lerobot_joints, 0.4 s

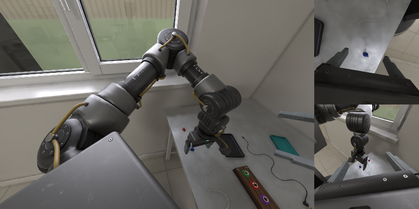R joints 70 39 -40 115 -59 25 -119, 464 -60 295, -9 95 -30, 92 20 35, 110. L joints 111 13 -113 123 -64 8 -102, 410 99 59, 0 0 -100, -86 51 0, 103. Torso joints 631. Base. Camera 108 60 536, 53 54 -65, 71 -70 0
{"right_j1.pos": 70.2, "right_j2.pos": 39.0, "right_j3.pos": -40.5, "right_j4.pos": 115.3, "right_j5.pos": -58.5, "right_j6.pos": 25.2, "right_j7.pos": -119.2, "right_grip.pos": 100, "left_j1.pos": 111.3, "left_j2.pos": 12.6, "left_j3.pos": -112.9, "left_j4.pos": 123.4, "left_j5.pos": -63.7, "left_j6.pos": 7.9, "left_j7.pos": -102.0, "left_grip.pos": 94, "t1.pos": 631.0, "forward.pos": 0.0, "left.pos": 0.0, "turn_left.pos": 0.0}

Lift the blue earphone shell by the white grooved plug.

{"right_j1.pos": 70.2, "right_j2.pos": 39.1, "right_j3.pos": -40.4, "right_j4.pos": 115.3, "right_j5.pos": -58.5, "right_j6.pos": 25.2, "right_j7.pos": -119.2, "right_grip.pos": 100, "left_j1.pos": 105.6, "left_j2.pos": 11.6, "left_j3.pos": -115.7, "left_j4.pos": 121.0, "left_j5.pos": -63.0, "left_j6.pos": 2.2, "left_j7.pos": -103.0, "left_grip.pos": 38, "t1.pos": 631.0, "forward.pos": 0.1, "left.pos": 0.0, "turn_left.pos": 0.0}
